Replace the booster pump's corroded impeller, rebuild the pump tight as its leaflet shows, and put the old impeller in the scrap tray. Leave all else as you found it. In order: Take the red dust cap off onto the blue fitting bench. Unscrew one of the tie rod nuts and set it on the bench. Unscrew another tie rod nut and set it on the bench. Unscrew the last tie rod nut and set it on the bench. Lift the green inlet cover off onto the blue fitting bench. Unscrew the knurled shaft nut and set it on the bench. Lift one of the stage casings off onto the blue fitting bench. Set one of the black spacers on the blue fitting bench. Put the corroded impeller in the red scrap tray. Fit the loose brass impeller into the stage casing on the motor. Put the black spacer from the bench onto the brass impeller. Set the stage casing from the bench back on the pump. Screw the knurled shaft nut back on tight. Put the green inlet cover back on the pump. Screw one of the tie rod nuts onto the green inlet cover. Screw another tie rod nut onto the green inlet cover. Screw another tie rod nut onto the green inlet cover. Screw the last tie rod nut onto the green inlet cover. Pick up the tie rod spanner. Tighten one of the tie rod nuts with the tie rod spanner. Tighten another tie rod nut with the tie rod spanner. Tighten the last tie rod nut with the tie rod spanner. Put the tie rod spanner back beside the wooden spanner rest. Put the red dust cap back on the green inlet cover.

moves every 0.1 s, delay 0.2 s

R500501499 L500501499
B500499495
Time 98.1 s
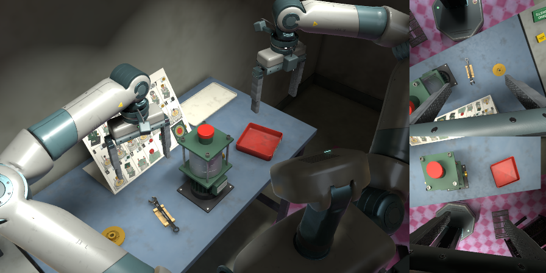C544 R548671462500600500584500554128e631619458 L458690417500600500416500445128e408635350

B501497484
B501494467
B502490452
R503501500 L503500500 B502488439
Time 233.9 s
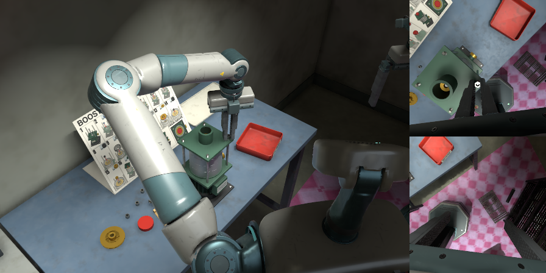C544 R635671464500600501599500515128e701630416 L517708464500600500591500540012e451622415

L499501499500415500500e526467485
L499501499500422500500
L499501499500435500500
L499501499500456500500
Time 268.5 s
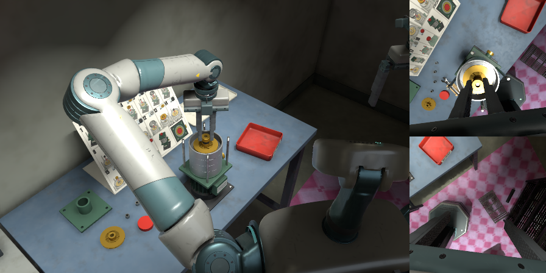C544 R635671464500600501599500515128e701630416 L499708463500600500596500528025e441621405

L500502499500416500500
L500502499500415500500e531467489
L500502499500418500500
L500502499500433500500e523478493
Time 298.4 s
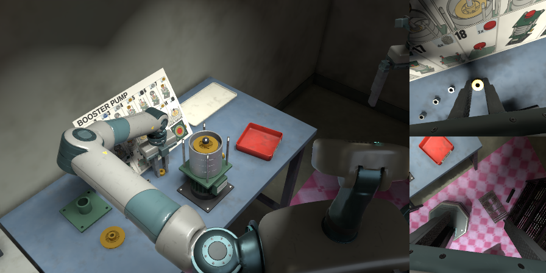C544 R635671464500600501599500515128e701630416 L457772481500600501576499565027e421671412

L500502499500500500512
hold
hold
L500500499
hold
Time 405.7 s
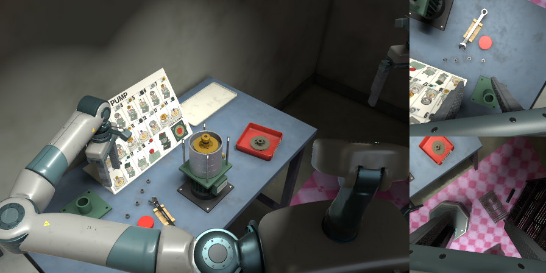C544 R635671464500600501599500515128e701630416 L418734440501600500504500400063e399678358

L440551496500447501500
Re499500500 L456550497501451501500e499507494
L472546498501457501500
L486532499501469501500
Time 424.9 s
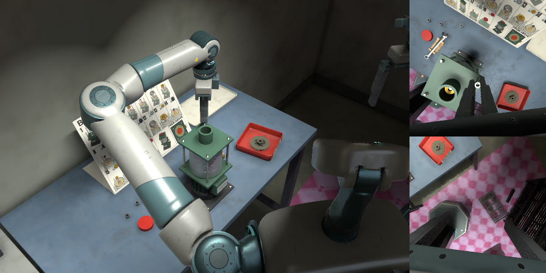C544 R635671464500600501599500515128e701630416 L498704481500600500503500600012e439642420

L499510499
L499513499
L499512499
L500510499
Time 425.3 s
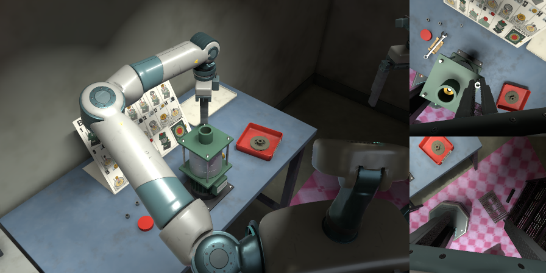C544 R635671464500600501599500515128e701630416 L498706481500600500503500600012e438643420

L500507499
hold
hold
L500503499500524500500
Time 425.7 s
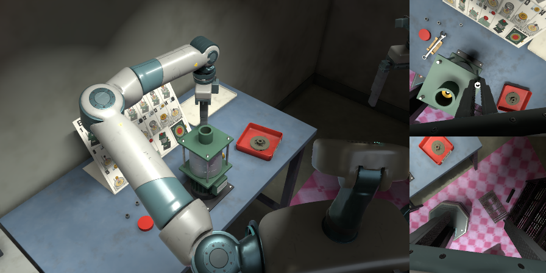C544 R635671464500600501599500515128e701630416 L498708481500600500503500600012e438644420

L500503499500549501500
L500503499500570501500e498513505
L500503499500580501500
L500503499500583500500
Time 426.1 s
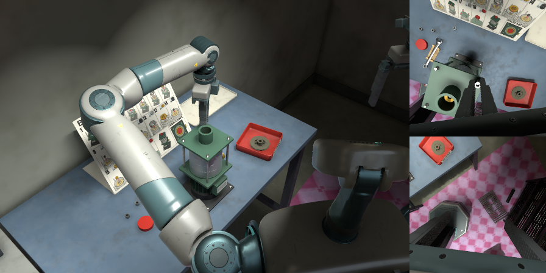C544 R635671464500600501599500515128e701630416 L498708481500600500538500592012e438647421

L500503499500585500500
L500503499500585500500e497515504
L500503499500585500500
L500502499500585500500
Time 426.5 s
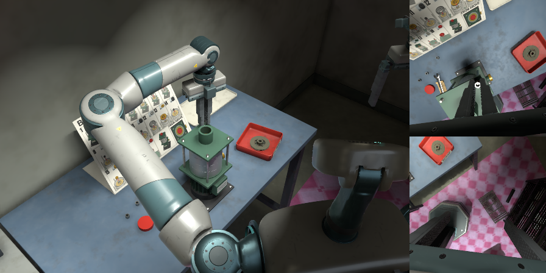C544 R635671464500600501599500515128e701630416 L498708481500600500598500521012e437651423

L500502499500585500500
L500502499500584500500
L500502499500583500500e500512504
L500502499500582500500
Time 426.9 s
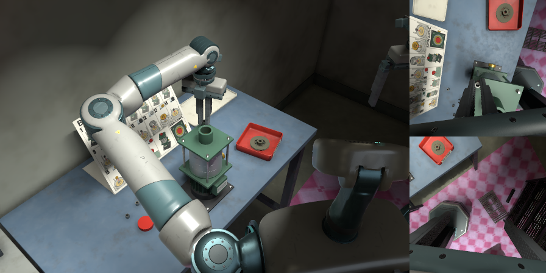C544 R635671464500600501599500515128e701630416 L498708481500600500579500439012e436655424

L500502499501582501500
L500502499501582501500
L500502499500582501500
L500502499500581501500e501510504
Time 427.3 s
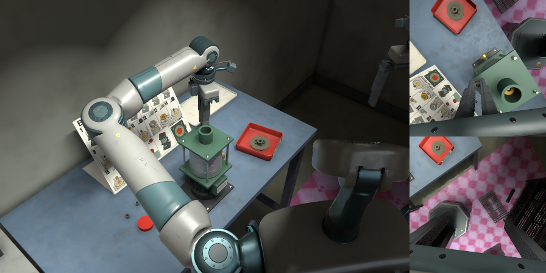C544 R635671464500600501599500515128e701630416 L498708481500600501517501402012e436659425

L500502499500581501500
L500502499500581501500
L500502499500581501500
L500502499500581501500e502508504
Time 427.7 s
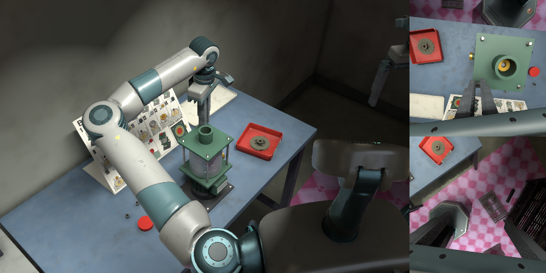C544 R635671464500600501599500515128e701630416 L498708481500600501439501421012e436662426

L500502499500581501500
L500502499500582501500
L500502499500582501500
L500502499500575501500e502505503
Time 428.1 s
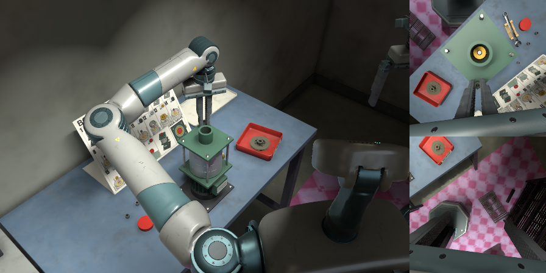C544 R635671464500600501599500515128e701630416 L498708481500600500400500503012e436665427

L500501499500559501500e501497500
L500501499500541501500e499491497
hold
hold
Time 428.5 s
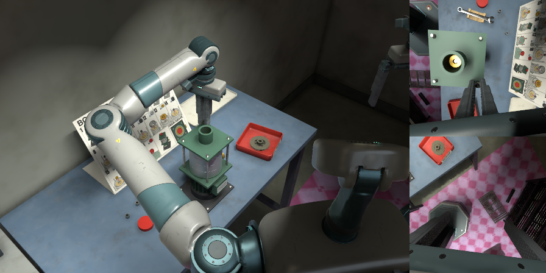C544 R635671464500600501599500515128e701630416 L498708481500600500418500557012e436665427

hold
L500501499500502500500
hold
hold
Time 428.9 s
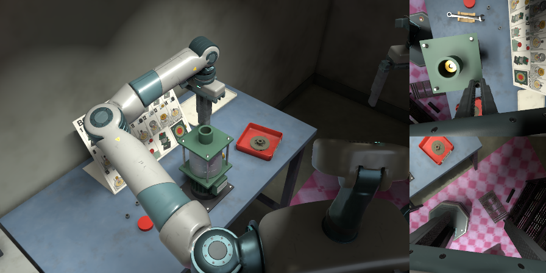C544 R635671464500600501599500515128e701630416 L498708481500600500423500564012e436664427

hold
L500501499500500500510
L500501499500500500509
hold
hold
